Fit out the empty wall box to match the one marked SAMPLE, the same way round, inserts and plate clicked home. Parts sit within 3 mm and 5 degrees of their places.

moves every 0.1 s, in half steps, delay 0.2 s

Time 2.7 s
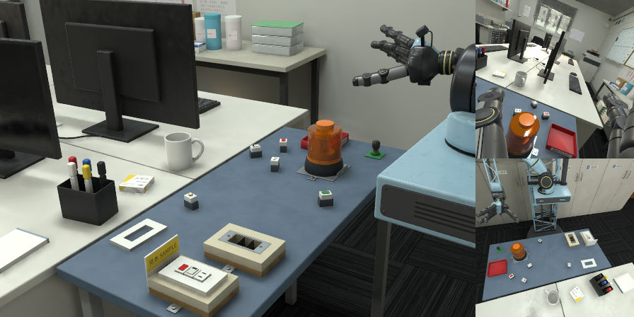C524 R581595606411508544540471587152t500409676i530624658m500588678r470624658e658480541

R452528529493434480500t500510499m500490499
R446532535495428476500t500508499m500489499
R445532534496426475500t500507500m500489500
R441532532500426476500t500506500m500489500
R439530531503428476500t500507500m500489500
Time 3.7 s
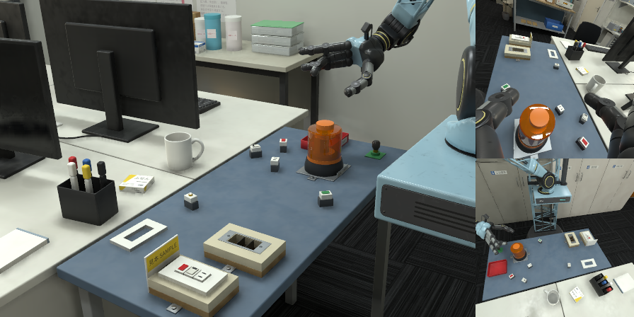C524 R555611618433542439427477565099t500433676i530624658m500555678r470624658e623505579

R430534523522424488500t500509500m500488500
R432532521522424491500t500509500m500488500
R433532520522424493500t500509500m500488500
R433534520524424498500t500509500m500488500
R434534518524424500500t500510500m500495500
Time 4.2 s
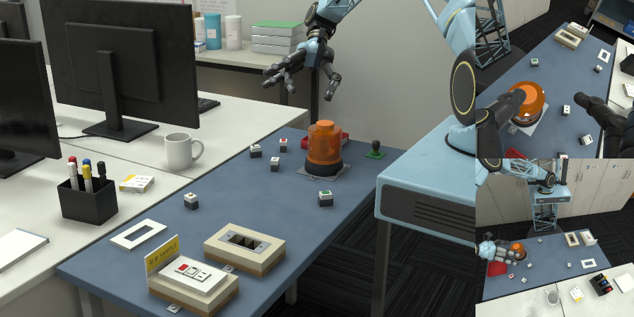C524 R541619624484559421402482507073t500443676i530624658m500539678r470624658e596519588

R436532517524422503500t500511500m500495500
R436534517524422506500t500512500
R437534516523422510500t500512500
R438534514522422515500t500512499
R440532515519422518500t500503499i500501499m500495499r500501499
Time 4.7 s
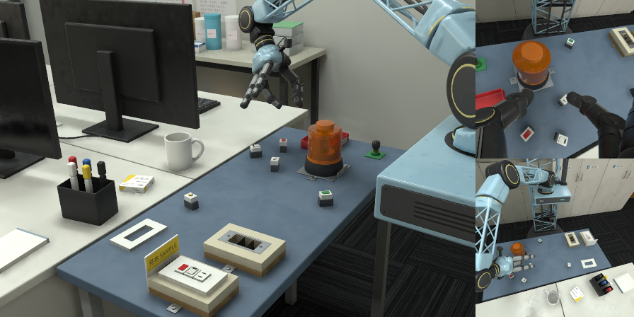C524 R524630630535576445426487435046t500459676i530624658m500528678r470624658e563529584

R441532514518422519500t500512497i500498502m500481494r500498502
R443534515514424521500t500502500i500501499m500501500r500501499
R445534515509424522500t500502500m500501500
R448536515507428522500t500501501m500511503
R458540510505440521500t500501501i500503497r500503497
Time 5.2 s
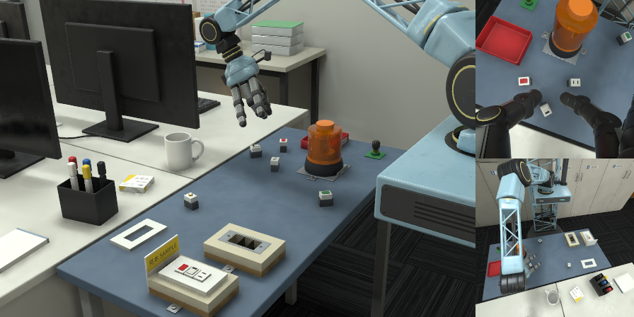C524 R509639636546588486486491401026t500470675i530622659m500519676r470622659e555524577

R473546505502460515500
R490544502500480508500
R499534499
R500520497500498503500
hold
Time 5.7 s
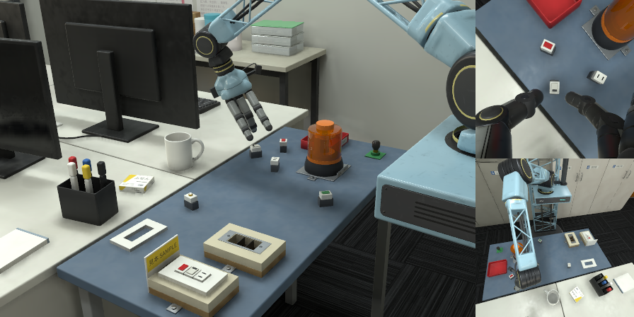C524 R501650639537593504525494403034t500470676i530622659m500527678r470622659e555524578

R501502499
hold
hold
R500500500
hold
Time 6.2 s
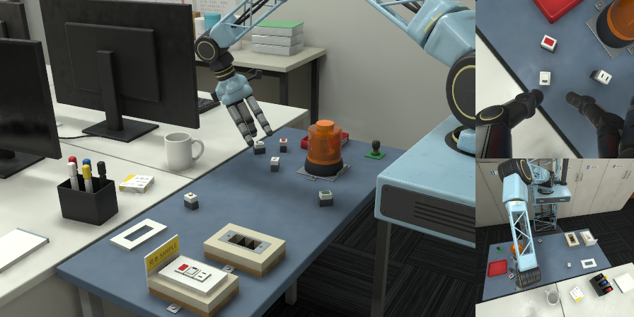C524 R501651639536593504525494403034t500470676i530622659m500527678r470622659e555524578

R501500501
R507502510
R516504521
R532508542499502499500
R547510562
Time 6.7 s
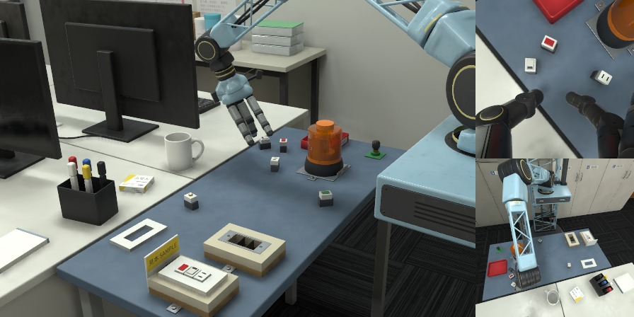C524 R502652640536593504525494403034t500470676i530622659m500527678r470622659e556525579

R542510558500502500500
R529508537500502500500
R511502515
hold
hold
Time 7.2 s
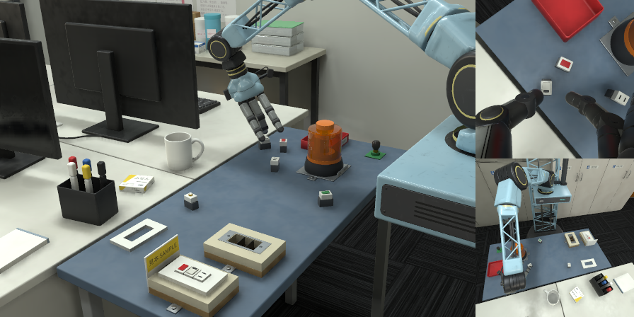C524 R510654652537593502524493403034t500470676i530622659m500527678r470622659e559530583

R500498500
hold
hold
R503500506
R506500508501498501500
